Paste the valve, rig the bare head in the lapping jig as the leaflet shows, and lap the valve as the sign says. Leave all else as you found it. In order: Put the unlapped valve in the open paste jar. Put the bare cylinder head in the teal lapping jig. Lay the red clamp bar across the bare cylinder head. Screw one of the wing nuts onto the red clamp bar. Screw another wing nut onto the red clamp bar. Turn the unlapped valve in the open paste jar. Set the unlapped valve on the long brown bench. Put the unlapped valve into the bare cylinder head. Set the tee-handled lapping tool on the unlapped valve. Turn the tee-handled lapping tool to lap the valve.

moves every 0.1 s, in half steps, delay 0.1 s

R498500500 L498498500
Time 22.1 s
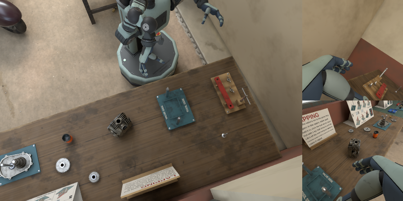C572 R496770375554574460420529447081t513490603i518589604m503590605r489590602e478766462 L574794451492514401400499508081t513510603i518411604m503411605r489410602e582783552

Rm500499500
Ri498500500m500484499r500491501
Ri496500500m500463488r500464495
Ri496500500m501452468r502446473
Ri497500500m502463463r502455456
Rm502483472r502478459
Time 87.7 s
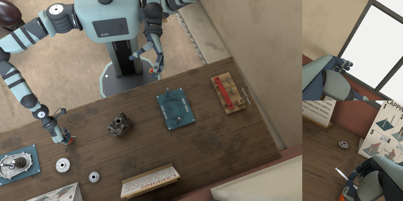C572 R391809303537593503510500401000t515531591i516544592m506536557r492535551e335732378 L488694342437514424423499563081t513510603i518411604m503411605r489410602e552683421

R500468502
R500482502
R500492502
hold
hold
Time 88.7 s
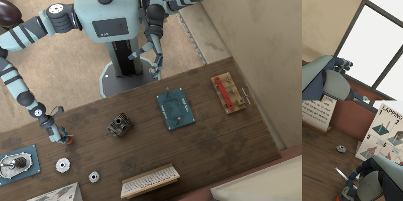C572 R391803303537593503510500401000t515531591i516544592m506536557r492535551e335730379 L486694343431515429429506570081t513510603i518411604m503411605r489410602e555687421

L488506503483530482500
L488506503483530482500
L486508503483532482500
L486508503483532482500
L486512501485532481500
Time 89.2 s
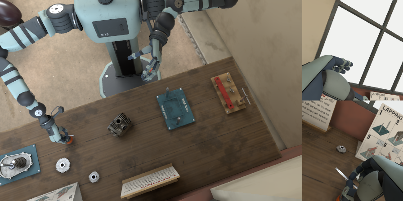C572 R391803303537593504510500401000t515531591i516544591m506536557r492535551e335730379 L482697343417519447453527584081t513510603i518411604m503410605r489410602e567705420

L485516499485532481500
L485518498483530480500
L485520498483530480500
L484522496485530479500
L484524496485532479500
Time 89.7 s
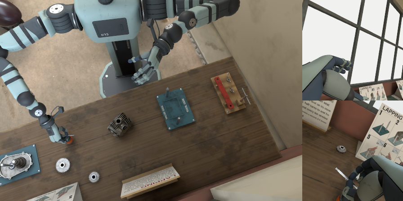C572 R391803303537593504510500401000t515531591i516544591m506536557r492535551e335730379 L478702342410529467483545588081t513510603i518411604m503410605r489410602e572717420

L484526494485530479500
L484528494485530479500
L482528492485530479500
L482528492485530479500
L482530492485530479500
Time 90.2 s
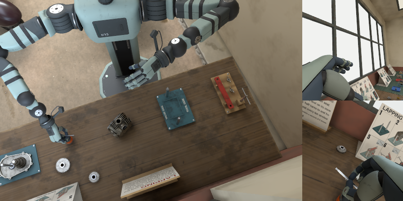C572 R391803303537593504510500401000t515531591i516544592m506536557r492535551e335730379 L473709340411543487516557581081t513510603i518411604m503410605r489410602e571719415

L482528494485530479500
L482528494485530481500
L483526496485530481500
L483526496483528480500
L484526496483528480500
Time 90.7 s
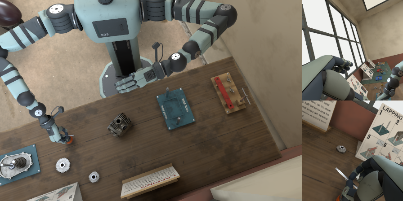C572 R391803303537593504510500401000t515531591i516544592m506536557r492535551e334730379 L469717339419558503546561564081t513510603i518411604m503410605r489410602e568717406

L484526496483530482500
L483524496483530482500
L483524498483530482500
L484522500481528482500
L484520500481528482500
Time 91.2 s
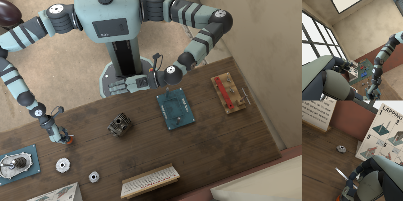C572 R391803303537593504510500401000t515531591i516544592m506536557r492535551e334730379 L465725337433573513571559539081t513510603i518411604m503410605r489410602e561712396

L484520500481530482500
L484522502481530482500
L486520501482530484500
L486520501482530484500
L485524499481530482500
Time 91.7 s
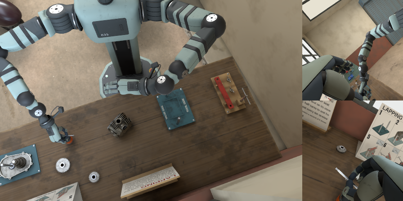C572 R391803303537593503510500401000t515531591i516544592m506536557r492535551e334730379 L461731337449584516586551508081t513510603i518411604m503410605r489410602e552707388

L483530498481530482500
L484542494481530482500
L485556487483530482500
L486574479485530481500
L487588472487530481500
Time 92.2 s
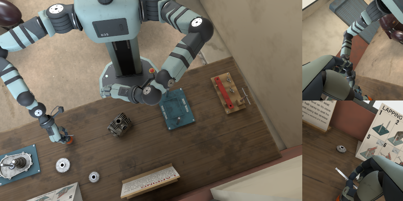C572 R391803303537593503510500401000t515531591i516544592m506536557r492535551e334730379 L457742334467594513591535477081t513510603i518411604m503410605r489410602e539701380

L488596468487530481500
L486598466485530481500
Rt501502498i500499499 L486600468485530481500
L486598468485530479500
L488594470487530481500
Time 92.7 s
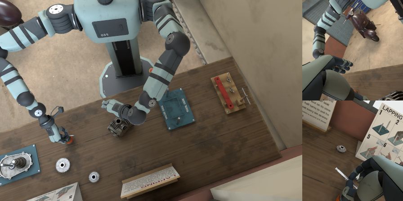C572 R391803303537593504510500401000t515531590i516544591m506536557r492535551e334730379 L454768325487599507585515449081t513510603i518411604m503410605r489410602e518704368

L489584474487528483500
L493562481491520488500
L495540489494512491500
L500518498
L502504501498502499500
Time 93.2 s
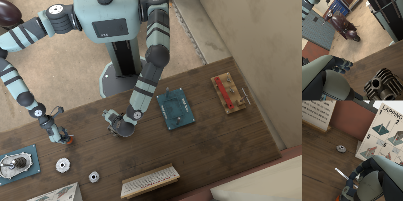C572 R391803303537593504510500401000t515531590i516544591m506536557r492535551e334730379 L452785319500600501575501434081t513510603i518411604m503410605r489410602e501714362

hold
L503498503
hold
L501500504
L501510504
L501522504
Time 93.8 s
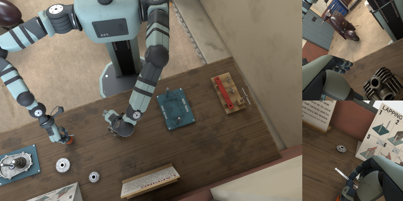C572 R391803303537593504510500401000t515531590i516544591m506536557r492535551e334730379 L452786318500600500575500433081t513510603i518411604m503410605r489410602e500715362

L500540502498498500500
L500556502
L501562504
L501560504
L501552504
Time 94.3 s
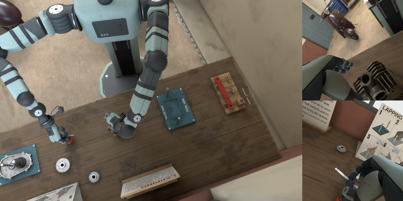C572 R391803303537593504510500401000t515531590i516544591m506536557r492535551e334730379 L451798318500600500575500434081t513510603i518411604m503410605r489410602e498721360

L501546504
L501542504
L501542504
L503536503
L503526503
